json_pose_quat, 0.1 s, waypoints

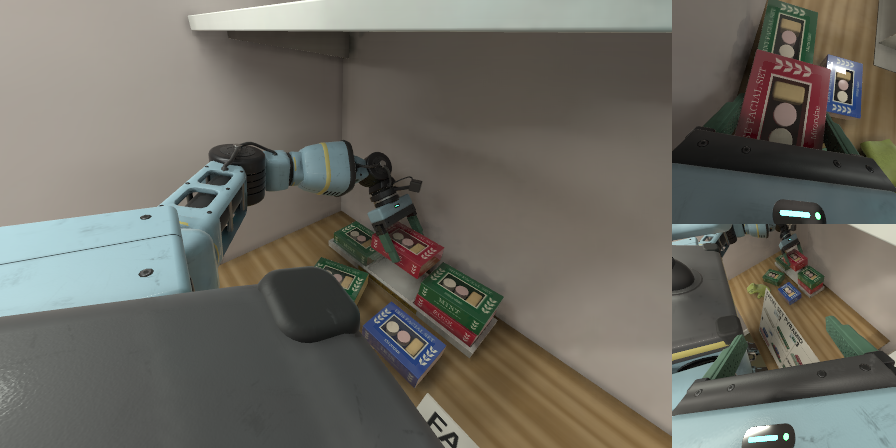R 247 -234 490, 22 78 -58, 96 -26 1, 110. L 528 396 131, 11 -65 -75, -98 -18 1, 96. Base. Head 59 37. Camera 133 75 559, 41 69 -60, 86 -51 0
{"right": {"position": [0.247, -0.234, 0.490], "rotation": [0.275, -0.705, -0.541, -0.367], "gripper": 0.110}, "left": {"position": [0.528, 0.396, 0.131], "rotation": [0.230, 0.720, -0.598, 0.268], "gripper": 0.096}, "base": [0.000, 0.000, 0.000], "head": [1.037, 0.640]}

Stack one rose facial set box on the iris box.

{"right": {"rotation": [0.277, -0.705, -0.540, -0.367]}, "left": {"position": [0.475, 0.333, 0.143], "rotation": [0.233, 0.717, -0.601, 0.263], "gripper": 0.084}, "head": [1.036, 0.631]}
